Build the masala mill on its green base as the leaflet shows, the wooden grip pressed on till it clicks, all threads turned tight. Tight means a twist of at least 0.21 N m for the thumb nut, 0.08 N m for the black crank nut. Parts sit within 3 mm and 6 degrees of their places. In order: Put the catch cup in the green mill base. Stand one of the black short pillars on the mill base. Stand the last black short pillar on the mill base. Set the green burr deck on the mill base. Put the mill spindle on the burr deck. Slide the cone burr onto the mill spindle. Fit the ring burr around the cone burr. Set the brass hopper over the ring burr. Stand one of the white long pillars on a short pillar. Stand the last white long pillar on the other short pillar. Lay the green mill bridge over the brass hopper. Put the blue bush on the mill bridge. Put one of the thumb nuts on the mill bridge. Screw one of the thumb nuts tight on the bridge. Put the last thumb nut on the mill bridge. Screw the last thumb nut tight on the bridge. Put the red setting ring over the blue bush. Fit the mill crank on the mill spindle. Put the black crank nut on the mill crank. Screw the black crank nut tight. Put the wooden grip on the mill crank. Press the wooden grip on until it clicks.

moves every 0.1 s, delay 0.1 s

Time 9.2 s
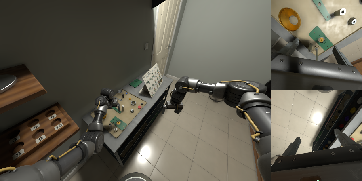C542 R569657356500600500400500501110e609565317 L448667369500600500600500499110e442628294 E500542

hold
B500500496
B500500487
B500500474
R502500499 L502499500 B500500461
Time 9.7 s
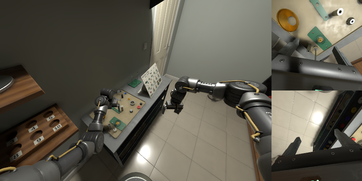C542 R570657356500600500400500501110e609565318 L448667369500600500600500499110e442628293 E500542

R503500499 L503499500 B500500449
R503500499 B500500439
R502500499 L502500500 B500500431
B500500426
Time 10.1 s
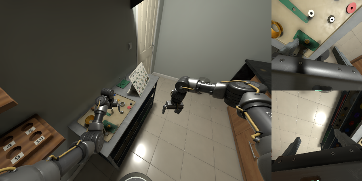C542 R570657356500600500400500501110e610565317 L449667369500600500600500499110e442628294 E500542

B500500423
L501499499 B500500424
B500500425
B500500428
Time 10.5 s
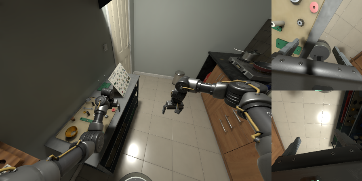C542 R570657356500600500400500501110e610565317 L449667369500600500600500499110e442628294 E500542

B500500434
B500500443
L498500500 B500500453
B500500463
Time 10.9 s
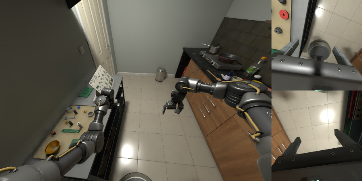C542 R570657356500600500400500501110e609565317 L449667369500600500600500499110e442628294 E500542

R498500500 L497500500 B500500477
B500500490
R497499501 L497500499 B503500498
B509500501
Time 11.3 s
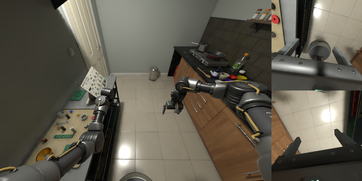C542 R569657356500600500400500501110e609565317 L448667369500600500600500499110e442628294 E500542

B516500501
B523500501
B529500500
B536500500
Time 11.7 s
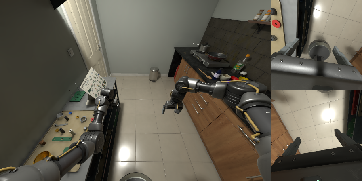C542 R569657356500600500400500501110e609565318 L448667369500600500600500499110e442628294 E500542

R500501501 B541500501
B547500501
B552500501
B557500501
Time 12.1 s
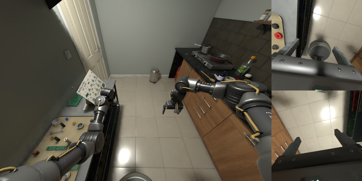C542 R570657356500600500400500501110e610565315 L448667369500600500600500499110e442628291 E500542

B560500501
B564500500
B567500500
B569500501
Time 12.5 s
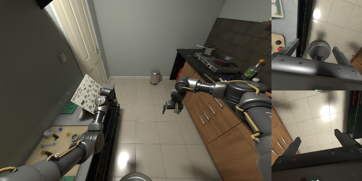C542 R569657356500600500400500501110e609565317 L448667369500600500600500499110e442628294 E500542

B569500501
B570500501
B570500501
B569500501
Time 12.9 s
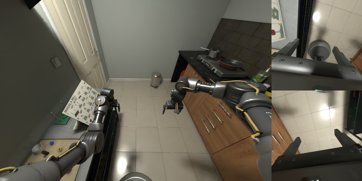C542 R569657356500600500400500501110e609565317 L448667369500600500600500499110e442628294 E500542

B567500501
B566500501
B563500501
B559500501
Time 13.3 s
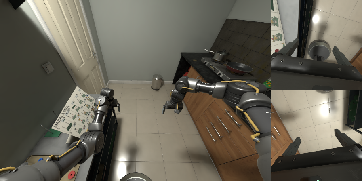C542 R569657356500600500400500501110e609565317 L448667369500600500600500499110e442628293 E500542

B555500501
B551500500
B545500500
B539500500
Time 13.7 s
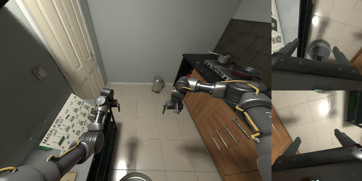C542 R569657356500600500400500501110e609565316 L448667368500600500600500499110e442628293 E500542

B533500501
B527500500
B520500500
B514500500
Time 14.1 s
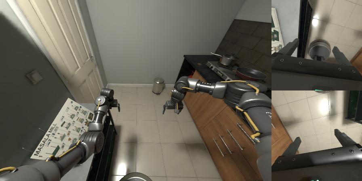C542 R570657356500600500400500501110e609565316 L448667369500600500600500499110e442628293 E500542

hold
hold
hold
hold
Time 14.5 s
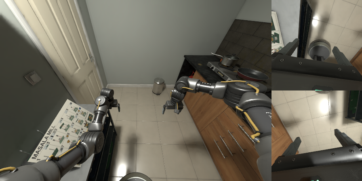C542 R569657356500600500400500501110e609565317 L448667369500600500600500499110e442628294 E500542

hold
hold
hold
hold
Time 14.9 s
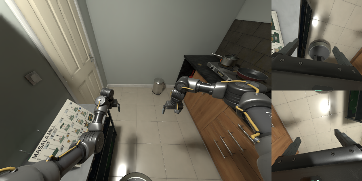C542 R569657356500600500400500501110e609565317 L448667369500600500600500499110e442628293 E500542

hold
R503496500500496500500 L497495497502499500500
R507492502500490500495 L494491496505498500500
R513485504500481500500 L488483492510496500500e502513482
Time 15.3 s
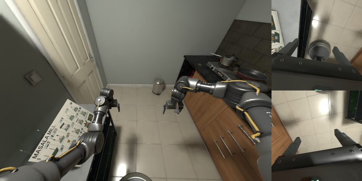C542 R571656356500600500400500495108e610564317 L447665368500600503600500501110e442629292 E500542

R518479504500473500494e509473497 L483476488514495501500e503516476
R521473502500466500500e511468495 L479469484516494501500
R522471499500463500496e514470493 L477467483517494501500
R522472496500462500500e515475490 L476466483518493502500
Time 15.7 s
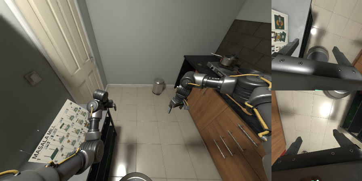C542 R578646357500600500411500454098e615554315 L440655363498597523600500508110e443636282 E500542

R521473494500462500495e517476488 L476467483518493502500
R520474491500463500500e518477486 L477466484518493503500
R519474488500462500496e519478484 L476466484518493503500
R518474485500462500500e517479484 L476465483518493504500
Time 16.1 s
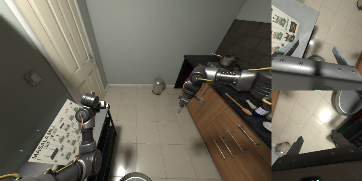C542 R586636354500600500446500416089e621544309 L430641356492588546598500518110e440641272 E500542

R518474483500462500496 L475465483517493504500
R516476481500462500500 L476467484516494504500
R516476479500462499496e515474480 L478469486515494504500
R515477477500462499500e515472478 L484476489512495503500
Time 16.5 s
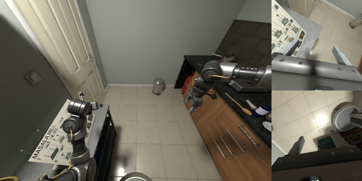C542 R594625345500600500502500400081e629536302 L420626350481573565596500527110e434644265 E500542

R514476475500463500497 L490484493508497502500
R513478474499464500500 L495493496
R512480475499467500500
R509486481499476500500
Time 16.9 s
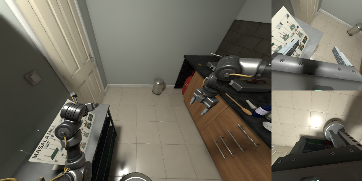C542 R598617337500600500543500410078e635529292 L418623348480570569596500529110e432644263 E500542

R506491488500484500500
R502496494500492500500
hold
L499500500
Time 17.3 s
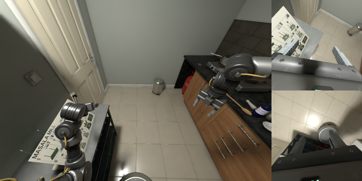C542 R600615333500600500556500417078e638528289 L418623348479570568596500529110e432644263 E500542

hold
hold
E492502
E468509
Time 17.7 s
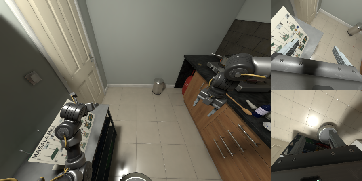C542 R598615335500600500557500418078e636528291 L416623347478570568595500530110e431644262 E499542

R500500500 E435519
E402528
E383534
E381534
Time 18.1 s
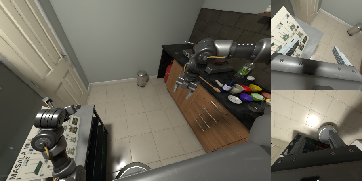C548 R559613363500600500581500441078e609526334 L383622315458570557580500560110e425642239 E480548

E400529
E433519
hold
hold
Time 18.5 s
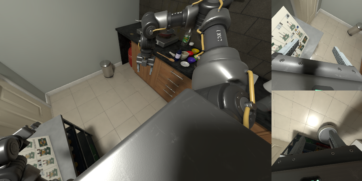C553 R509611377500600500596500473078e567524367 L361620271440570539554500584110e427640214 E460554

hold
hold
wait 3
B500500502
B500500506
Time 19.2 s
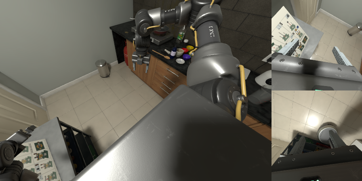C554 R508611377500600500596500473078e565524368 L361620269440570538554500584110e427640213 E459554

B500500511
B500500516
B500500521
R499500500 L499500499 B500500526
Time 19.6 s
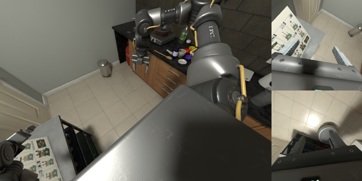C554 R508611377500600500596500474078e564524368 L361620269440570538554500584110e427640213 E459554

B500500531
R499500500 B500500535
L500500499 B500500540
R499499499 B500500543
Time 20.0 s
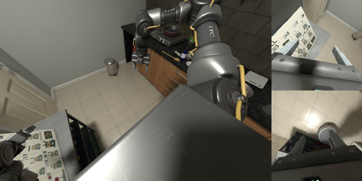C554 R508611377500600500596500473078e563524369 L360620269440570538554500584110e427640212 E459554

R499499499 B500500548
B500500552
B500500557
B500500560
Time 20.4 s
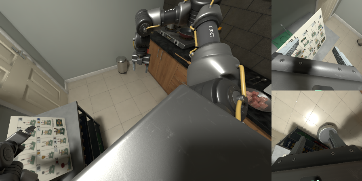C554 R507611377500600500596500474078e562524369 L360620269440570538554500584110e427640212 E459554

R499500500 B500500564
L499500499500499501500 B500500567
B500500569
B500500572
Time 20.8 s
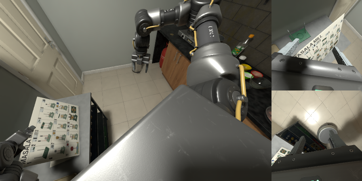C554 R507611377500600500596500473078e561524369 L360620269439570538553500585110e426640210 E459554

L500500499 B500500575
B500500578
B500500580
B500500582
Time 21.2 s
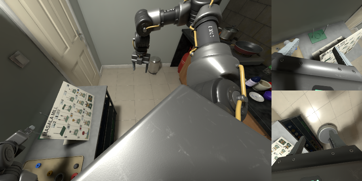C554 R507611377500600500596500473078e560524370 L360620269439570538553501585110e427640210 E459554

L500500499 B500500584
B500500586
B500500587
B500500587
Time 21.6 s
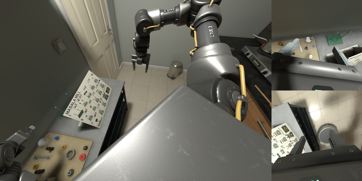C554 R507611377500600500596500474078e560524370 L360620269439570538553500585110e427641210 E459554

B500500589
B500500588
B500500590
B500500590
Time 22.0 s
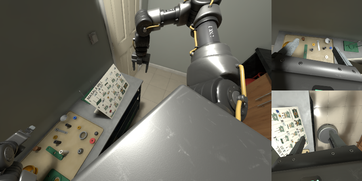C554 R507611377500600500596500473078e560524370 L360620269439570538553500585110e427641209 E459554

R499499499 B500500589
B500500587
B500500586
B500500586
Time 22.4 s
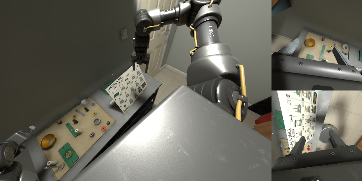C554 R507611377500600500596500474078e560524370 L360620269439570538553500585110e427641210 E459554

B500500584
B500500581
B500500580
B500500578
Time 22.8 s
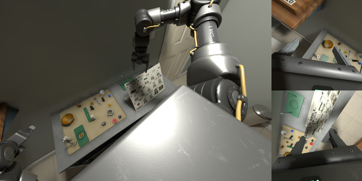C554 R507611377500600500596500473078e560524370 L360620269439570538553500585110e427641210 E459554

R501500499 B500500575
B500500572
B500500568
R501500500 B500500566
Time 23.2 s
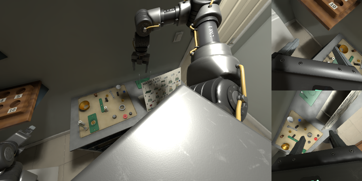C554 R507611377500600500596500474078e561524369 L360620269439570538553500585110e427641210 E459554

B500500561
B500500557
L501499500 B500500553
B500500550
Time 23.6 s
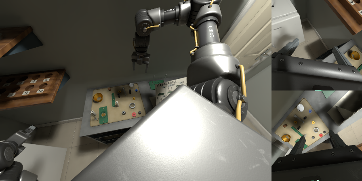C554 R507611377500600500596500474078e562524369 L360620269439570538553500585110e427641211 E459554

L501500501 B500500546
B500500541
R501500500 L500500500 B500500537
B500500532
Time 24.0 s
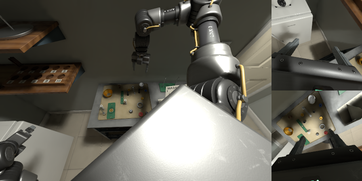C554 R507611377500600500596500474078e563524369 L361620269439570538553500585110e426641211 E459554

B500500528
B500500522
L501500501 B500500518
R501499500 L501500501500501500500 B500500513
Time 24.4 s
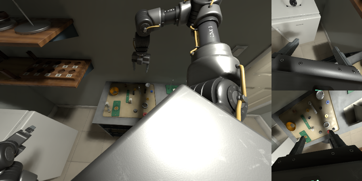C554 R508611377500600500596500474078e564524368 L361620269439570538553500585110e426640212 E459554

B500500508
R501500500
hold
hold
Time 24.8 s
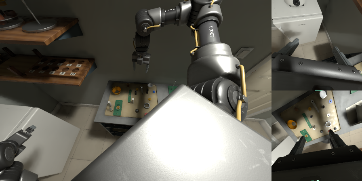C554 R508611377500600500596500474078e565524368 L361620269439570538554500584110e427641213 E459554

hold
L499500500
hold
hold
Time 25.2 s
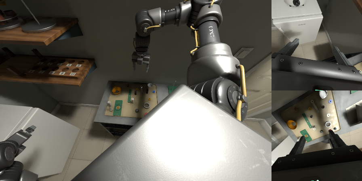C554 R508611377500600500596500474078e565524368 L361620269439570538554500584110e427641213 E459554

hold
R503504502500503500500
R505510505500507500497
R510519510500512500500
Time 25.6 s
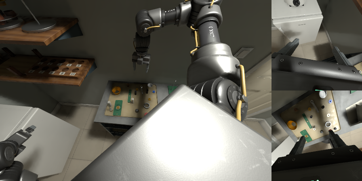C554 R509613378500600500595500470078e566525368 L361620269439570538554500584110e427640213 E459554

R514527515500517500500
R518535519500523500500
R521541522500527500500
R523545524501529500500
